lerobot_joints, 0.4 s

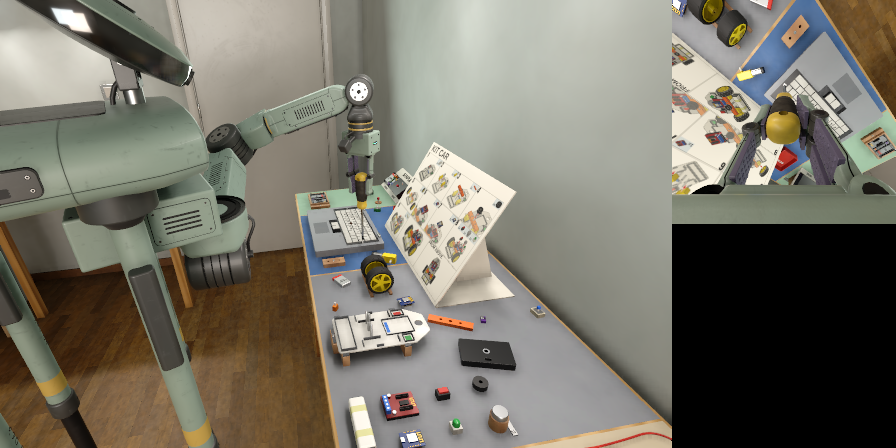R joints -73 109 66 101 65 108 120, 648 135 196, 0 0 -100, -40 92 0, 31. Torso joints 615. Base. Camera 125 -665 555, 43 79 -44, 86 -50 -5
{"j1.pos": -72.7, "j2.pos": 109.5, "j3.pos": 66.3, "j4.pos": 101.1, "j5.pos": 65.2, "j6.pos": 107.9, "j7.pos": 120.0, "grip.pos": 26, "t1.pos": 615.3, "forward.pos": 0.0, "left.pos": 0.0, "turn_left.pos": 0.0}

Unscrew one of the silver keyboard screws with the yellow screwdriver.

{"j1.pos": -74.2, "j2.pos": 112.4, "j3.pos": 69.5, "j4.pos": 101.5, "j5.pos": 63.1, "j6.pos": 104.0, "j7.pos": 109.5, "grip.pos": 18, "t1.pos": 615.2, "forward.pos": 0.1, "left.pos": 0.0, "turn_left.pos": 0.0}
